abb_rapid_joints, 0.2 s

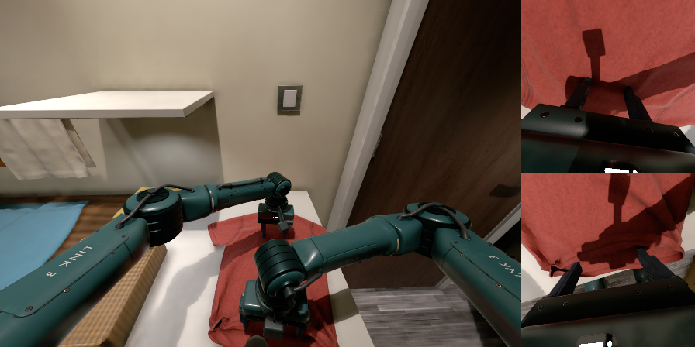R joints 74 22 -93 128 -106 91 115, 264 -30 47, -2 1 -100, -14 -99 0, 100. L joints 80 -5 -97 53 86 -80 -127, 522 -57 14, 0 0 -100, 11 99 0, 60. Torso joints 337. Base. Head -1 31. Camera 118 -2 508, 85 -2 -52, -2 -100 0
T_ROB_R: MoveAbsJ [74.2,21.5,-93.3,127.9,-106.4,91.3,114.6], vmax, fine, tool0;
T_ROB_R: g_MoveTo 100.3;
T_ROB_L: MoveAbsJ [80.3,-4.8,-96.6,52.9,85.9,-79.8,-127.5], vmax, fine, tool0;
T_ROB_L: g_MoveTo 59.7;
Set_torso [337.0];
Set_base [0.0,0.0,0.0];
Set_head [-1.2,31.4];

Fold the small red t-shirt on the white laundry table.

T_ROB_R: MoveAbsJ [75.3,21.9,-93.2,123.8,-105.3,89.9,110.4], vmax, fine, tool0;
T_ROB_L: MoveAbsJ [79.9,-5.0,-96.8,52.4,85.8,-79.6,-127.6], vmax, fine, tool0;
